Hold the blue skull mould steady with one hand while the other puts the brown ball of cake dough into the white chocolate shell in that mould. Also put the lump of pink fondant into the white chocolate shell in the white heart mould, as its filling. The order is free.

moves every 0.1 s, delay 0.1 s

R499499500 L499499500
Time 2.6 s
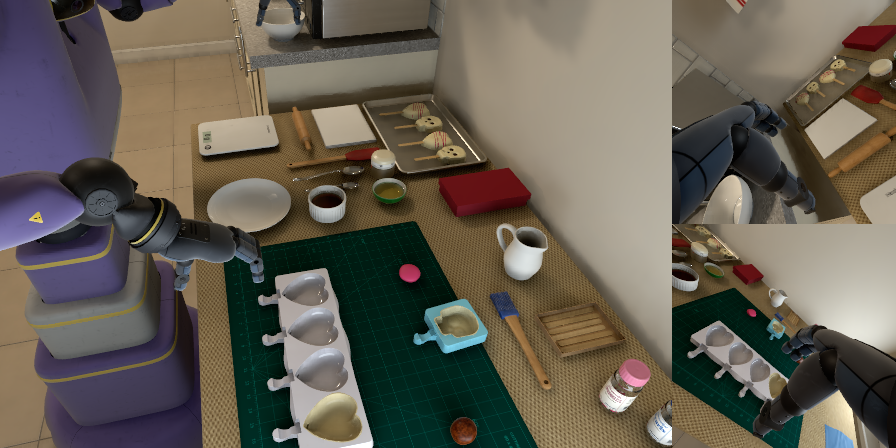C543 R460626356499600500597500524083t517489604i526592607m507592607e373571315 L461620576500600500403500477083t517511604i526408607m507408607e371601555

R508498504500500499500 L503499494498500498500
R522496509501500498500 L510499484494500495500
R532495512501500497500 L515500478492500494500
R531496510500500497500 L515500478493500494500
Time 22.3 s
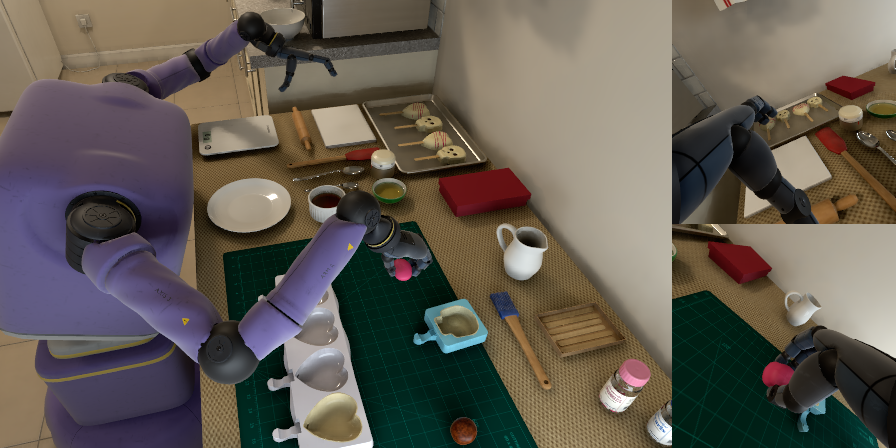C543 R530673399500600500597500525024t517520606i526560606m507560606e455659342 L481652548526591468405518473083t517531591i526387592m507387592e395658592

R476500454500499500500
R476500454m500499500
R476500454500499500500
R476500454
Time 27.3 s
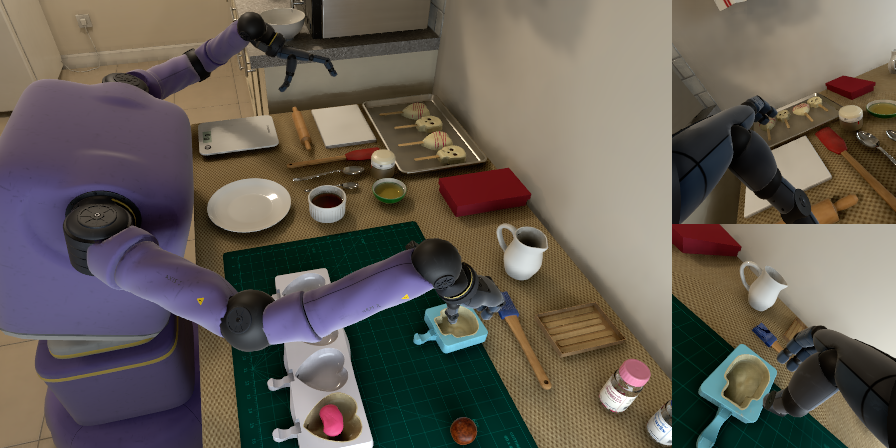C543 R558673378500600500595500531043t517511606i526570607m507570607e467653358 L481652548526591469405518473083t517531591i526387592m507387592e395658592

R499500500t500489500i500511500m500511500
R499503500t500478498i500522500m500522500
R499509501t500472494i500531493m500528495
R499516502500498500500t498477493
R500523503500497500500t498485494m500514494
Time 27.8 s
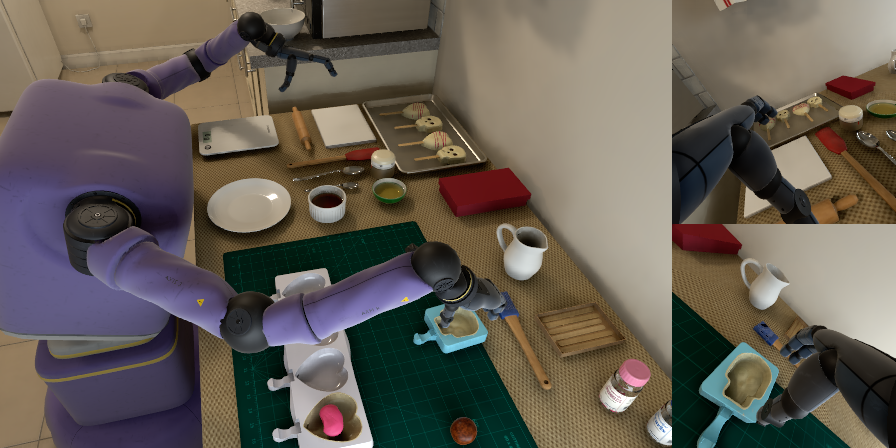C543 R558675378500600500595500530081t517493605i526589606m507589606e467654358 L481652548526591469405518473083t517531591i526387592m507387592e395658592

R500526502t498493496i500506497m500506497
R499524501
R498519500
R498512500t502499499
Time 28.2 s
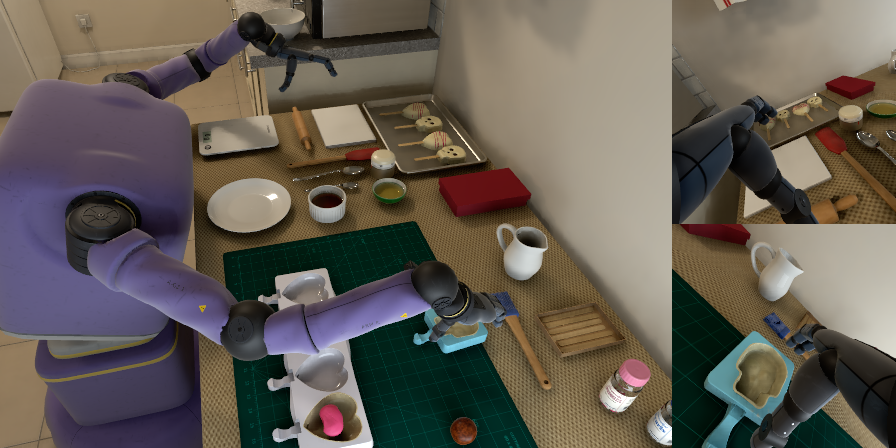C543 R558686379499600500594500533083t515478599i526603600m507603600e466659358 L481652548526591468405518473083t517531591i526387592m507387592e395658592

R498505500
hold
hold
hold
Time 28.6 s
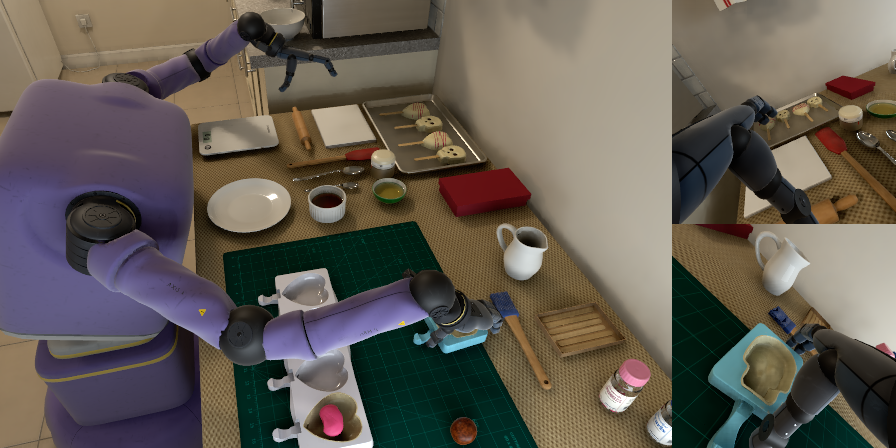C543 R558689378500600500594500533083t517478598i526603600m507603600e465661357 L481652548526591469405518473083t517531591i526387592m507387592e395658592

R499498501e502495501
Re501490499
Re501489498
Re500488498
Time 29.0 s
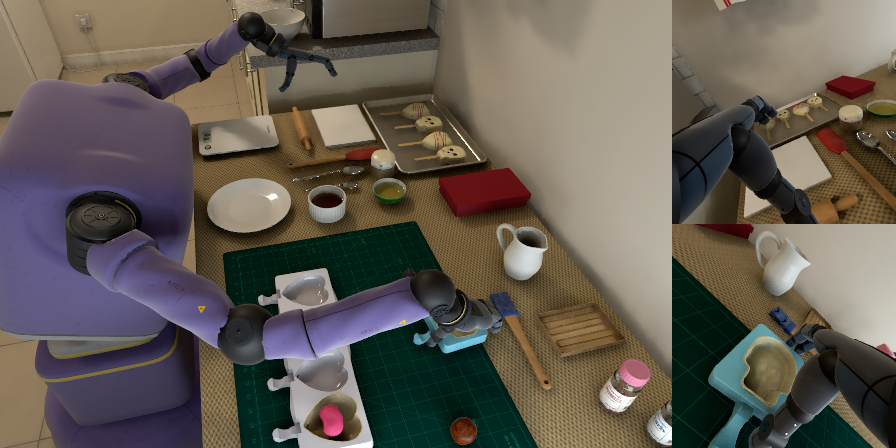C543 R558689379500600500594500533083t517478598i526603600m507603600e465658356 L481652548526591469405518473083t517531591i526387592m507387592e395658592

Re501489499
Re501490500
Re501490500
Re501489501
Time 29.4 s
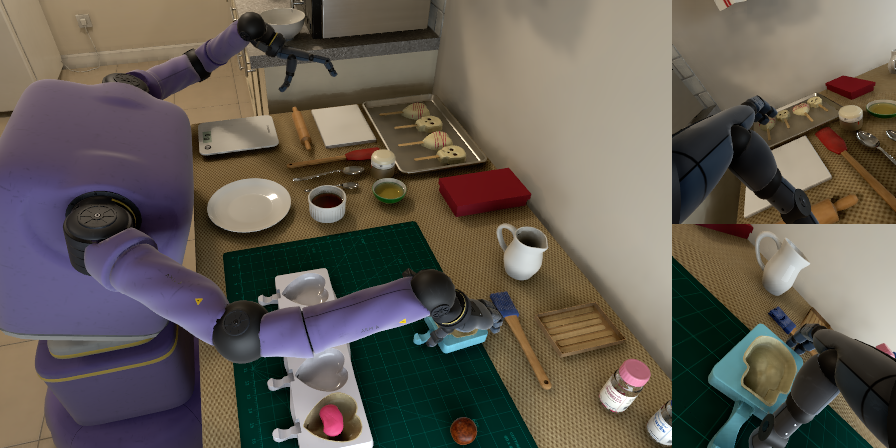C543 R558689379499600500594501533083t517478598i526603600m507603600e464653354 L481652548526591469405518473083t517531591i526387592m507387592e395658592

Re502490502
Re502490502
Re503490503
Re502490503
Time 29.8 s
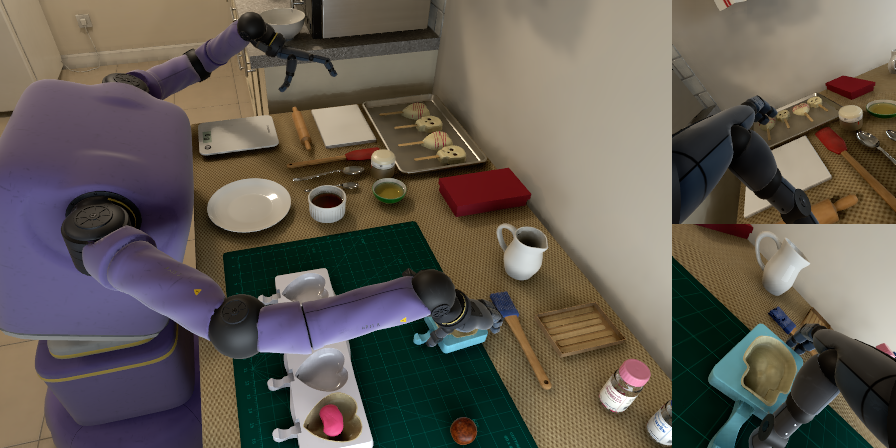C543 R558689378500600500594500533083t517478598i526603600m507603600e464649353 L481652548526591469405518473083t517531591i526387592m507387592e395658592

R498498501e501490503
R498499501500499500500e502490504
Re503493505
hold
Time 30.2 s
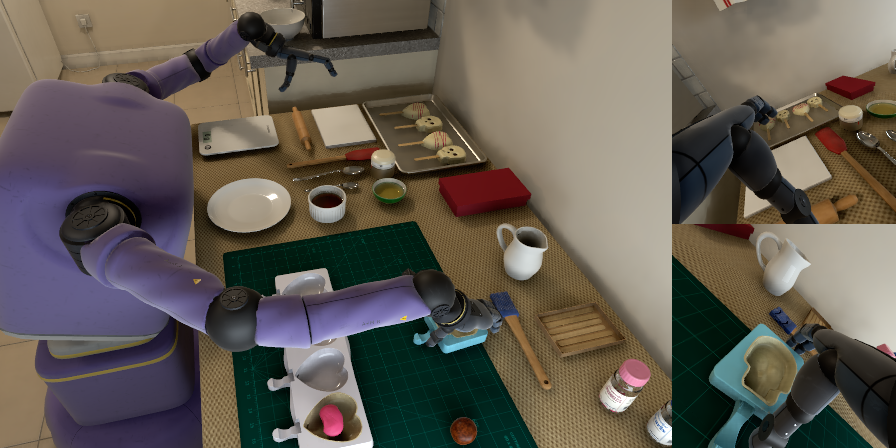C543 R558689378500600500594500534083t517478598i526603600m507603600e464644353 L481652548526591469405518473083t517531591i526387592m507387592e395658592

hold
Rt500501500i500498501m500498501
Rt500509505i500488506m500488506
Rt500512506i500488506m500488506
Ri500489505m500489505
